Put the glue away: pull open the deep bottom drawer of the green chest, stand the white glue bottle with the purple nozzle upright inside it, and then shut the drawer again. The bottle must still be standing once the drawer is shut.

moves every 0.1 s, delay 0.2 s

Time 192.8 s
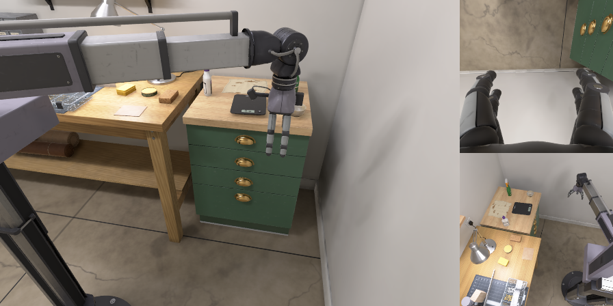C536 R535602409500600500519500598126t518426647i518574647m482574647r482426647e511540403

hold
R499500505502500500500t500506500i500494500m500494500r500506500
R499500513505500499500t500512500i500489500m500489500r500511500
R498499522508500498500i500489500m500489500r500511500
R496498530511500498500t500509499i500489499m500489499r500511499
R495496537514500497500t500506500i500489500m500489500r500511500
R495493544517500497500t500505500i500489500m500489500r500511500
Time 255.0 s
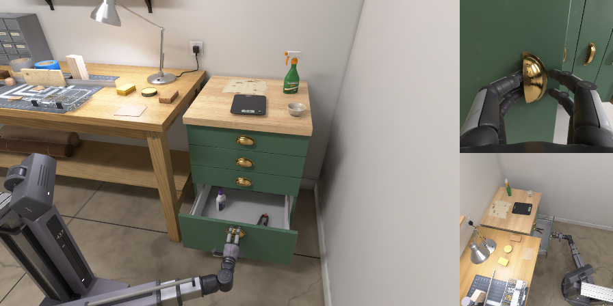C536 R509773463519500598500400500030t519479646i518525646m482528646r482471646e473773395

R509499546t500504500m500496500r500504500
R509500547t500499500i500496500r500504500
R509499547t500499500m500496500r500504500
R509499544i500496500r500504500
R509499543m500496501
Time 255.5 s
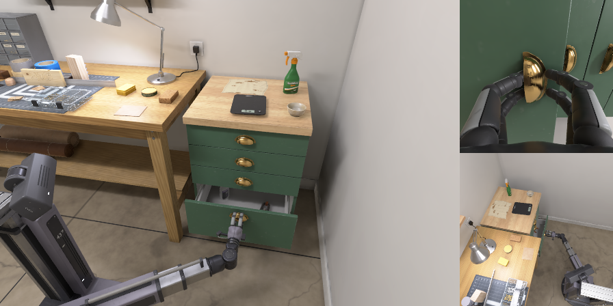C536 R513773487519500598500400500023t519481646i518520646m482524646r482475646e479773417

R508499538i500496501m500496501r500504501
R507500534r500504500
R506500529i500496500m500495500r500504500
R504500523i500495500m500495500r500505500
R503500517i500495500m500494500r500505500
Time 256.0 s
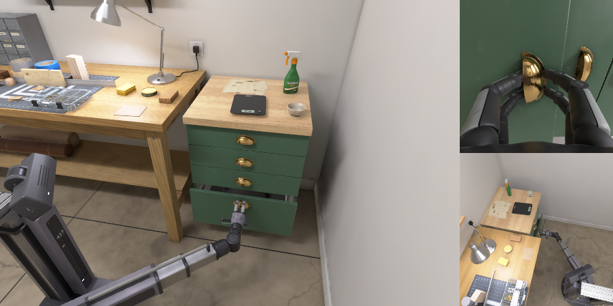C536 R517772507519500598500400500020t519480647i518516647m482520647r482480646e484773435

R503500513i500495500m500495500r500504500
R502501511i500495500m500495500r500505500
R501501508i500494500m500495500r500505500
R501501507i500499500m500495500r500505500
R501501506m500494500r500499500
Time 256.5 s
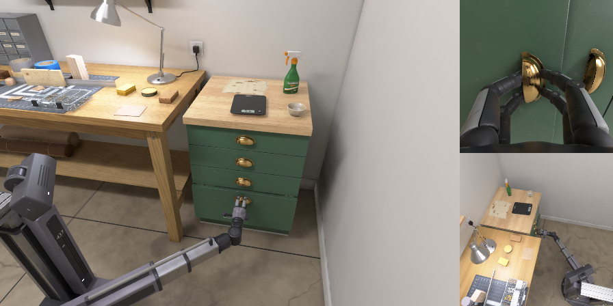C536 R518772514519500598500400500016t519480647i518512647m482513647r482486647e485773441

R501501506t500514495i500480490m500482491r500519491
R501500504t500527487i500461475m500465477r500536478
R501500503t500535479i500451460m500454462r500546464
R500501501i500454463m500456465r500541469
R501501502t500532482i500456465m500458467r500539472
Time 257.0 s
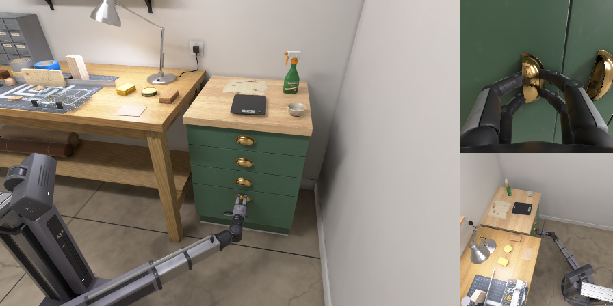C536 R519772518518499598500400499008t519484645i518508645m482508645r482492644e487773444

R501501503
hold
Rt500532482r500540470
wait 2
Rt500517493i500475486m500476487r500523488
R500502501t500501500i500499500m500499500r500501500
Rt500499500i500501500m500501500r500500501
Rt500499500i500502500m500502500r500501500
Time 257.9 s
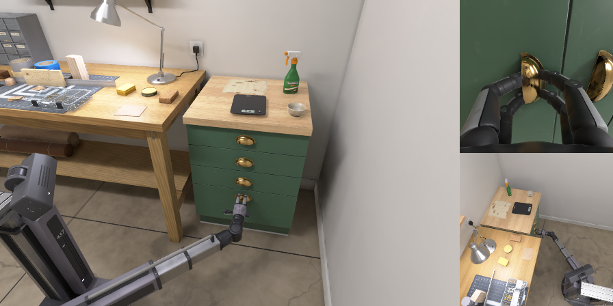C536 R519772519519499598499400499009t519482645i518508645m482508645r482490644e487773445

Rt500499500i500502500m500502500r500501499
R500502501t500498500i500503500m500503500r500500499
Rt500490501i500515501m500515501r500488501
Rt500481501i500526501m500526501r500478501
Rt500472501i500535500m500535500r500471501
Rt500468499i500538498m500538498r500468500
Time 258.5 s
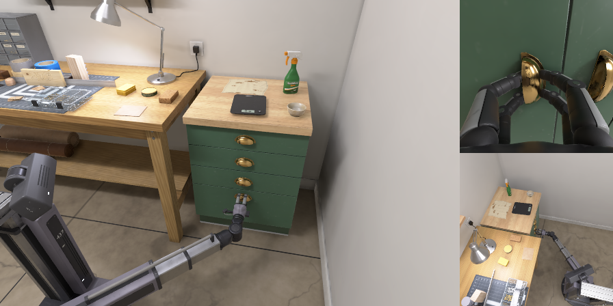C536 R519772519519500598500400500022t519477645i518515645m482515645r482484645e487773445

Rt500480500i500537496m500537496r500468498
R500500500t500495500m500523497r500473497
R499500492t500505501i500501501m500500501r500480498
R497500481t500508501i500488503m500488503r500500501
R495500472i500486504r500511503
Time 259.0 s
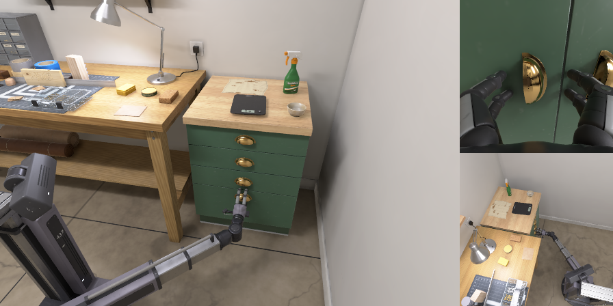C536 R519772518519500598500400500101t519446646i518563643m482562643r482442644e486773444

R494500468i500491502m500492502r500514503
R494500468
R494500472r500505501
R495500477
R497500484
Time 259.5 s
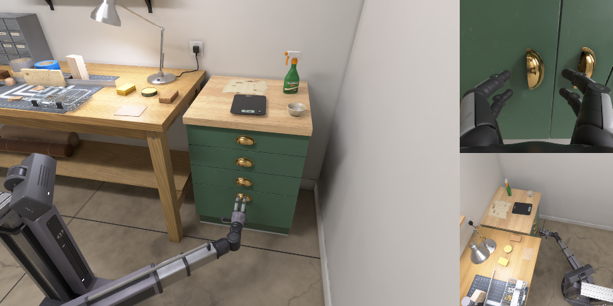C536 R516773502519500598500400500080t519452647i518548646m482548646r482451646e482773429

R499500491
hold
hold
hold
hold
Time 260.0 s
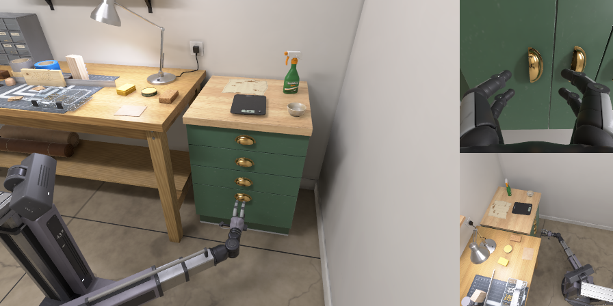C536 R515773497519500598500400500080t519452647i518548646m482548646r482452647e481773425

hold
hold
hold
hold
hold
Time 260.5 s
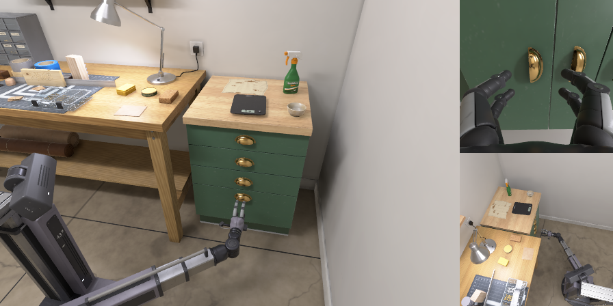C536 R515773497519500598500400500080t519452647i518548646m482548646r482452647e481773425

hold
hold
hold
hold
hold
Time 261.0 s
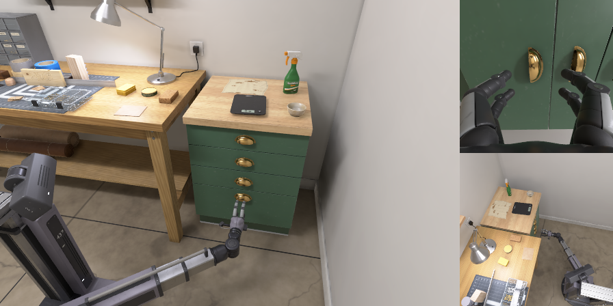C536 R515773497519500598500400500080t519452647i518548646m482548646r482452647e481773425

done
